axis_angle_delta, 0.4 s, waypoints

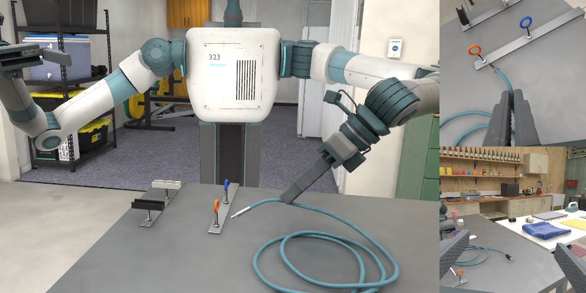R 582 -408 321, 69 72 -7, 70 -70 -14, 128. L 632 105 72, -18 -62 -76, -88 45 -16, 6. Camera 1343 -31 365, -97 -1 -26, -1 100 1

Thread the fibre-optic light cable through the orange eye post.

right position: 0.0 0.0 0.0; rotation: -0.11 -0.92 0.37 0.1
left position: 1.2 -0.8 -0.2; rotation: 0.03 -0.06 -1.00 5.3; gripper: 0.0
